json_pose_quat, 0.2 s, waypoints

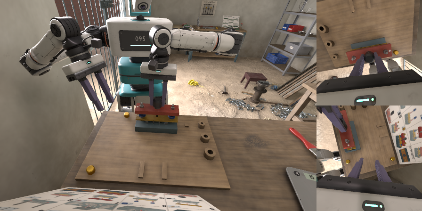R 465 -131 1065, 19 32 -93, 87 -50 1, 47. L 418 70 1031, 0 0 -100, -18 -98 0, 37. Base. Camera 920 21 1390, -80 8 -60, 8 100 3
{"right": {"position": [0.465, -0.131, 1.065], "rotation": [0.091, -0.850, -0.492, -0.164], "gripper": 0.047}, "left": {"position": [0.418, 0.070, 1.031], "rotation": [0.002, 0.996, -0.088, 0.000], "gripper": 0.037}, "base": [0.000, 0.000, 0.000]}

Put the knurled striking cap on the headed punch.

{"left": {"position": [0.418, 0.070, 1.026], "rotation": [0.001, 0.928, -0.372, 0.004], "gripper": 0.027}}
